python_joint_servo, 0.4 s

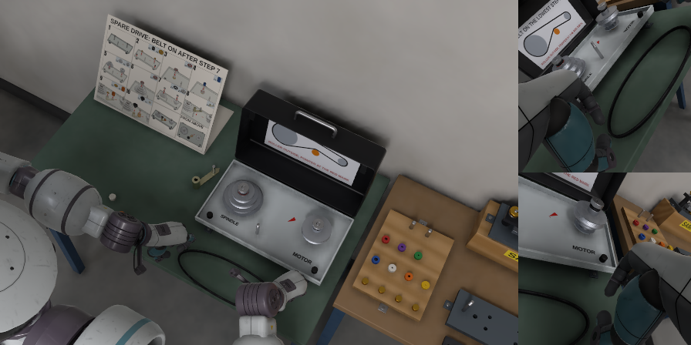R joints -6 40 -6 131 8 -85 54, 449 -354 873, -2 -1 -100, 89 -45 -2, 15, tips 24 32 133, 26 80 135, 9 54 93. L joints 56 41 -91 129 15 -70 64, 418 -19 860, 0 0 -100, -86 51 0, 7, tips 24 -39 133, 26 -78 135, 9 -54 93. Torso joints 565. Base. Camera -102 -485 2537, 45 20 -87, 48 -88 5
right.servo_j([-0.103, 0.698, -0.110, 2.282, 0.138, -1.480, 0.939])
right.gripper.move(0.015)
right.move_thumb(0.024, 0.032, 0.133)
right.move_index(0.026, 0.080, 0.135)
right.move_middle(0.009, 0.054, 0.093)
left.servo_j([0.975, 0.717, -1.581, 2.245, 0.269, -1.215, 1.122])
left.gripper.move(0.007)
left.move_thumb(0.024, -0.039, 0.133)
left.move_index(0.026, -0.078, 0.135)
left.move_middle(0.009, -0.054, 0.093)
torso.move(0.565)
base.move(0.000, 0.000, 0.000)

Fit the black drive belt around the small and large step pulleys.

right.servo_j([-0.128, 0.668, -0.113, 2.267, 0.080, -1.458, 0.978])
right.gripper.move(0.002)
right.move_thumb(0.025, 0.039, 0.132)
right.move_index(0.027, 0.073, 0.133)
right.move_middle(0.009, 0.054, 0.091)
left.servo_j([0.975, 0.718, -1.582, 2.244, 0.268, -1.212, 1.120])
left.move_thumb(0.024, -0.038, 0.133)
left.move_index(0.027, -0.078, 0.135)
left.move_middle(0.009, -0.055, 0.093)
